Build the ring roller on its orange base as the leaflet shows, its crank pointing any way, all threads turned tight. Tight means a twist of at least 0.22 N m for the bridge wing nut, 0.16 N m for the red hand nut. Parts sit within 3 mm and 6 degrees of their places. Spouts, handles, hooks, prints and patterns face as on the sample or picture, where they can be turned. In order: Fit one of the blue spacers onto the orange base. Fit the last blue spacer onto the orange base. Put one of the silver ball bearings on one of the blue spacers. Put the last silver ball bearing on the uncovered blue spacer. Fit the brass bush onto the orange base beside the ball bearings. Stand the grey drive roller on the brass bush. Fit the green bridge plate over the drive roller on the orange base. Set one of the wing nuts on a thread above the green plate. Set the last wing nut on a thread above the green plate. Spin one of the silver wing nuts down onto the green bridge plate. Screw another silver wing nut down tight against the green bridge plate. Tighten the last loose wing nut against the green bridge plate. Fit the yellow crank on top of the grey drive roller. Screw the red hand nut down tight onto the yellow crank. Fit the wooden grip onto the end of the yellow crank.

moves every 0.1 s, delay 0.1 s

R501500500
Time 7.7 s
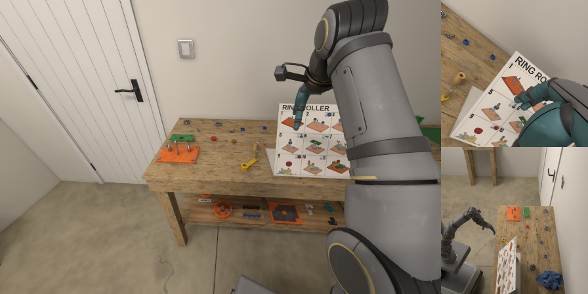C536 R554543345500600500538500592081t513490603i518589604m503590605e550553266

R501498500e500498500
R501493500e500494500
R501487500e500487500
R501480500e500481502
R501474500e500480507
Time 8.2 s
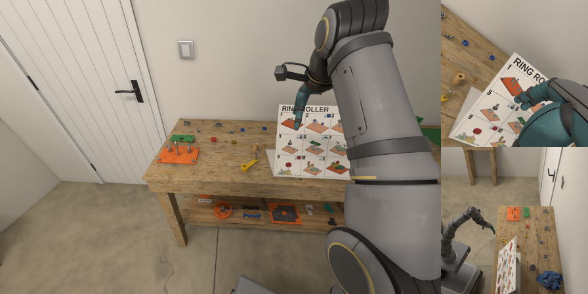C536 R554543345500600500538500592081t513490603i518589604m503590605e550553266

R501471501e499481511
R501471501e499480511
R501474500e499477504
R501475500e500477502
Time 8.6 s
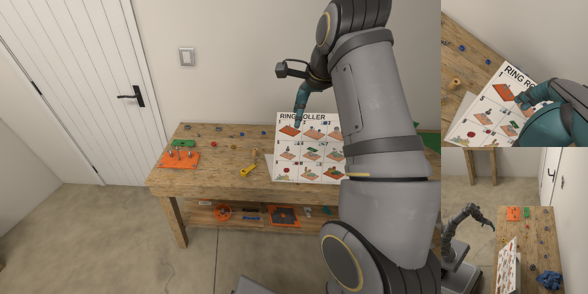C536 R554542345500600500538500592081t513490603i518589604m503590605e550555270

R501477500e500476498
R501476500e500476500
R501476500e500476500
R501475500e500476501
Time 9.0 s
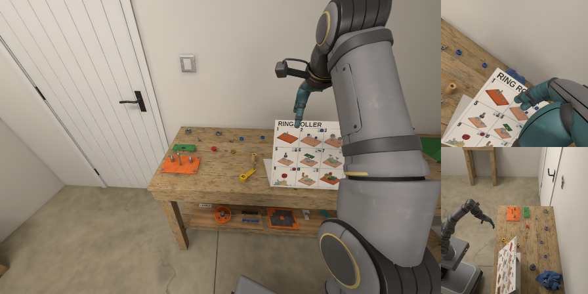C536 R554542345500600500538500592081t513490603i518589604m503590605e550555270

R501476501e500475499
R501476500e500474498
R501476500e500475498
R501476500e501475499
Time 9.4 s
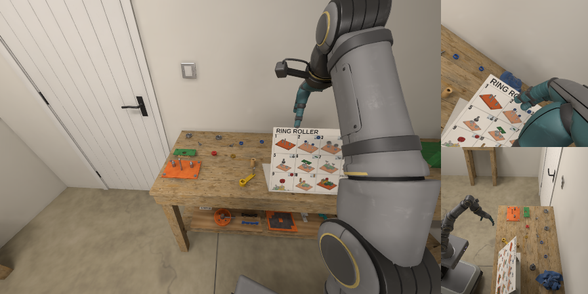C536 R554542345500600500538500592081t513490603i518589604m503590605e550555270

R501476500e501475499
R501478500e501473494
R501483500e500472487
R502490500e500481489
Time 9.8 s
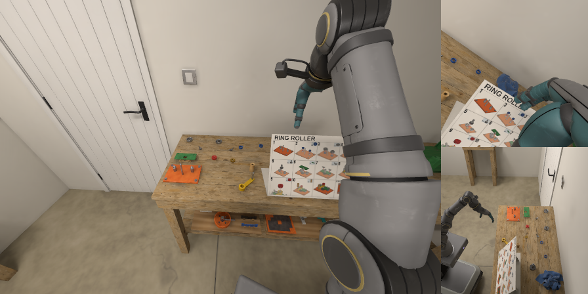C536 R554542345500600500538500592081t513490603i518589604m503590605e550554269

Re500492495
hold
hold
hold
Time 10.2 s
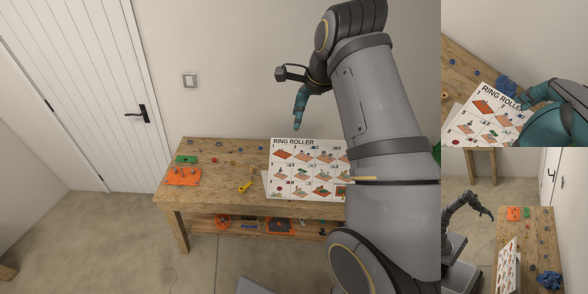C536 R554543345500600500538500592081t513490603i518589604m503590605e550553266

hold
hold
Ri501500500
R501500500m501500500
Ri502500500m502500500
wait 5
B503502502
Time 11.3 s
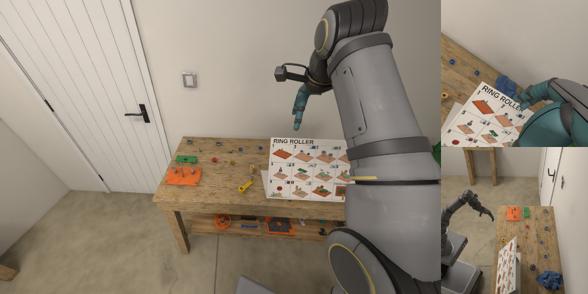C536 R554543345500600500538500592081t513490603i520589604m505590605e550553266

B509508507
B518515514
B527522520
B535529526
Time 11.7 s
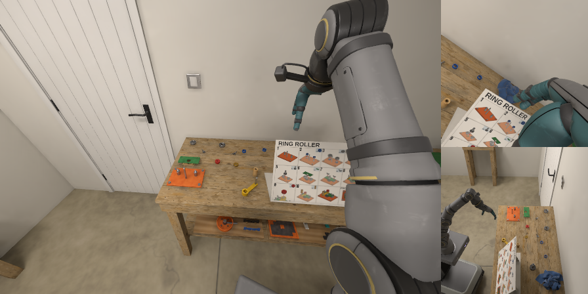C536 R554543345500600500538500592081t513490603i520589604m505590605e551553265

B540535531
B545539535
B549542537
B551544539
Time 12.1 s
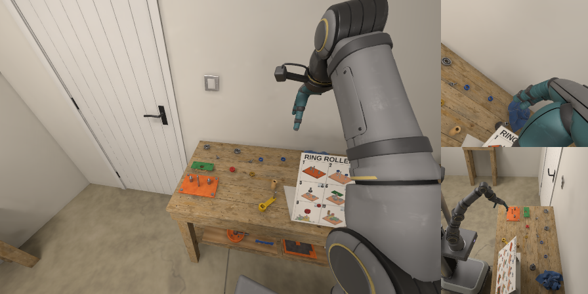C536 R554543345500600500538500592081t513490603i520589604m505590605e552553263

B552545540
B551544540
B549542538
B546539535
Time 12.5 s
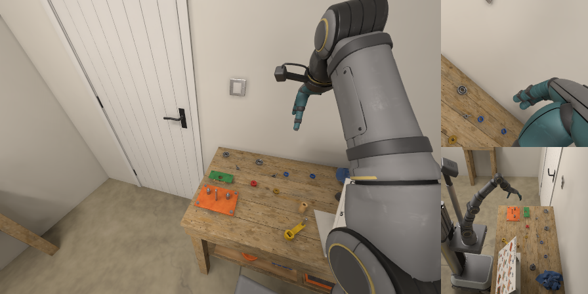C536 R554543345500600500538500592081t513490603i520589604m505590605e552553262

B541535531
B534529526
B527523521
B519516515
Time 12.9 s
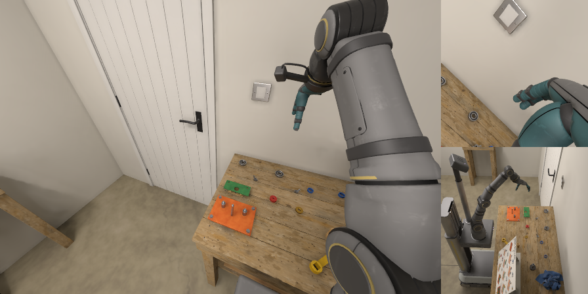C536 R554544345500600500538500592081t513490603i520589604m505590605e551553263

B510508508
R501499498
hold
hold
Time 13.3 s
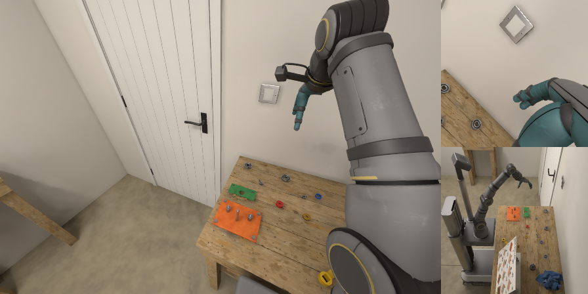C536 R554543345500600500538500592081t513490603i520589604m505590605e550553266

hold
hold
hold
R509510502t500502501i500495501m500497500
R518521505500501500500t500508501i500489501m500492500
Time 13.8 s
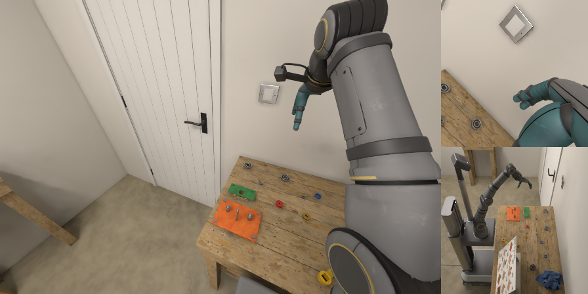C536 R554543345500600500538500592081t513490603i520589604m505590605e550553266

R528534508500502500500t500512501i500486501m500488500
R534542510500503500500t500511501i500489500m500488500
R538547512t500509500i500489500m500488500
R539548512500503500500t500505499i500497500m500489500
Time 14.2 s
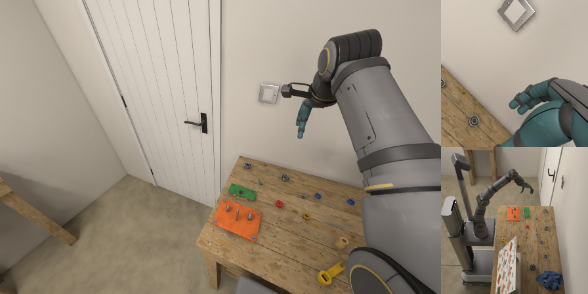C536 R562554348500600500540500592064t513500606i520574606m505578605e552551258

R539549512t500503498i500496500m500495500
R538549512500503500500t500507500i500497500m500496500
R539548512501503500500t500505500i500496499m500496499
R538548512501503500500t500501500i500498500m500498500
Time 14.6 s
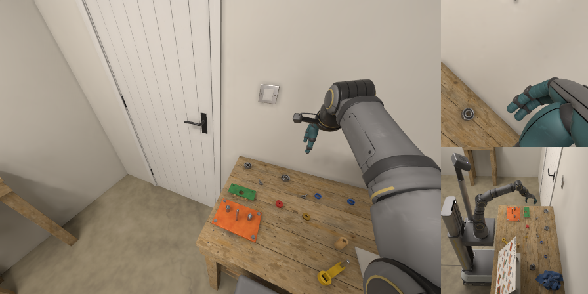C536 R576572352500600499543500590049t513507605i520568606m505569605e553550255

R539548512t500501500i500499500m500499500
R538549512500502500500t500511498i500494499m500495499
R539549512500503500500t500501500i500501500m500501500
R538549512500503500500t499500500i500502500m500502500
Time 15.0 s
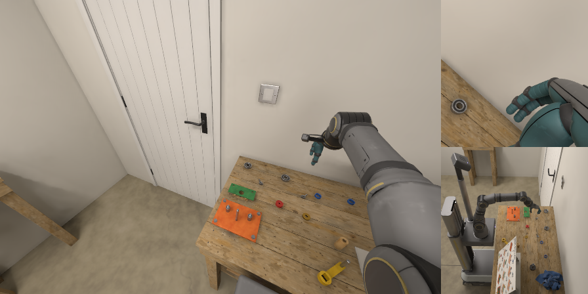C536 R590590357500600500546500589040t513512605i520565605m505565605e556551259

R538548512500503500500t500497501
R538548511500503500500t500499500
R538548511
R538549512501502500500
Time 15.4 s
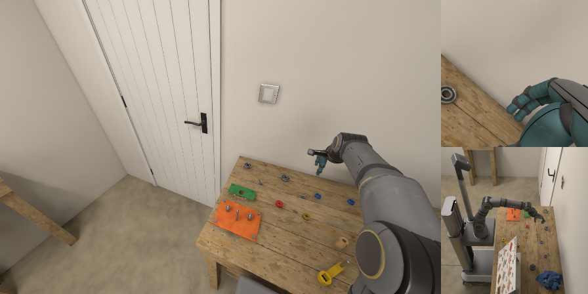C536 R604608362500600500549501587042t512512605i520566605m505567605e561554267

R539548512501503500500
R538548512
R536545511500503499500
R532542510
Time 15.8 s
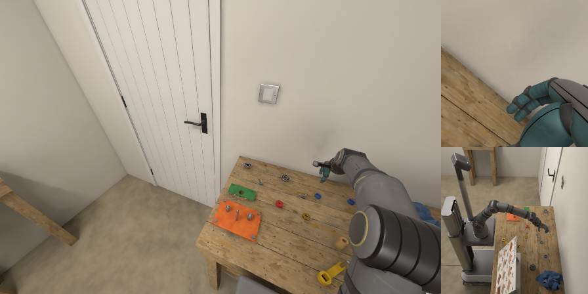C536 R618626366499600500552500586042t512512604i520567605m505567605e568561277

R525533508500502499500
R518523505
R510511503501501500500
R504504501
